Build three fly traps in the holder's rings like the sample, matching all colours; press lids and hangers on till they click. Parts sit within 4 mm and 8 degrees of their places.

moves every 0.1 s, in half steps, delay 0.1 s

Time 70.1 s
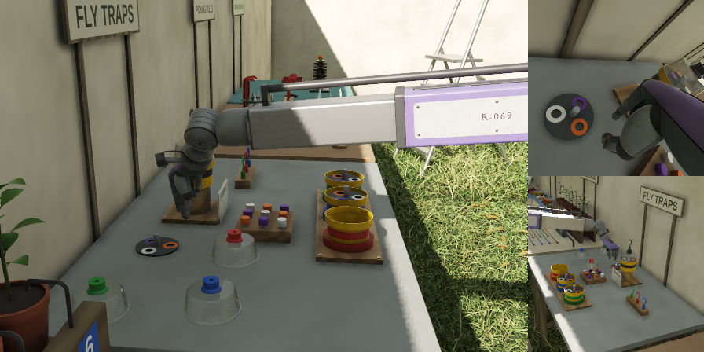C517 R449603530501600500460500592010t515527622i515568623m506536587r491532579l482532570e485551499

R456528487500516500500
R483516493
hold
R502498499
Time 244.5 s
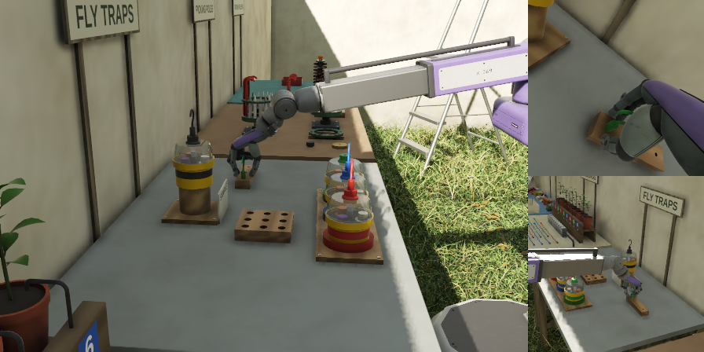C517 R486611632499600500402499521028t515526622i524569623m506569623r492531579l482532571e539557632

Rt500504500i500497500m500496500
Rt500506500i500496500m500494500
Ri500496500
Rt500505500i500496500m500494500
Rt500505500i500496500m500494500
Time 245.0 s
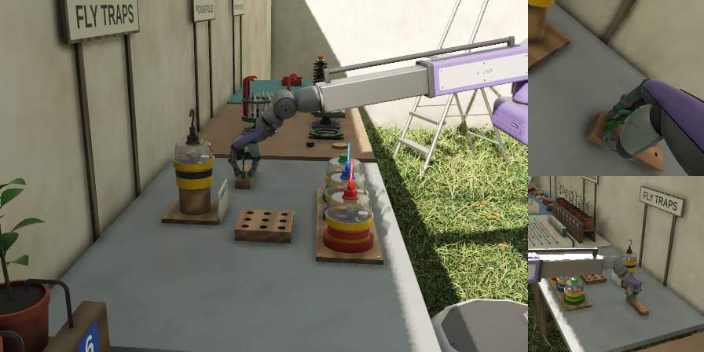C517 R486611632499600500402499521018t515531622i524565623m506564623r492531579l482532571e539557632

Rt500505500i500495500m500494500
Rt500504500i500495500m500494500
Rt500504500i500495499m500498500
Rt500500499i500495499m500499499
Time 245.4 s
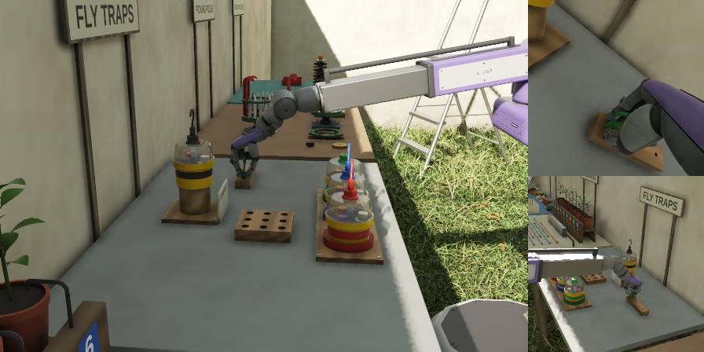C517 R486611632499600500402499521009t515535623i524560622m506558624r492531579l482532571e539557632

Ri500495499
Rt500505499i500499500m500496499r500500499
Rt501511497i499499500m500494498r500499497l501500498
Rt501514496i499498500m500493498r500499496l502499496
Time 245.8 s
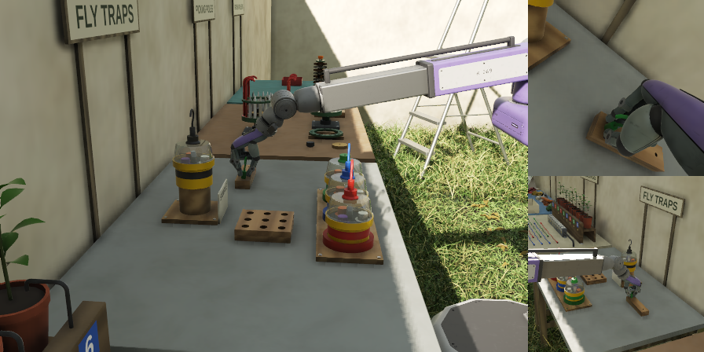C517 R486611632499600500402499521008t515534622i524556622m506558623r492531579l482532571e539557632

Rt501512496i499496499r500499496
R501484502m500492497r500499496l502499496
R503462501r500499496l502499496
R517440494r500499496l501499496
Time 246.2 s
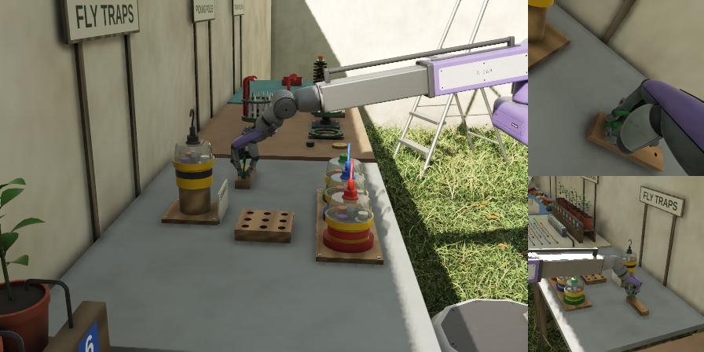C517 R485609632499600500402499522006t516536622i524557622m507557624r492530574l483531566e539554632

R540426482t500512496i499496499r500499496l501499496
R569420468t500512495m499492496r500499496
R595424455499502498500t500513495i499495499r500499496l501500497
R609430448t501514495m499491496r500499496
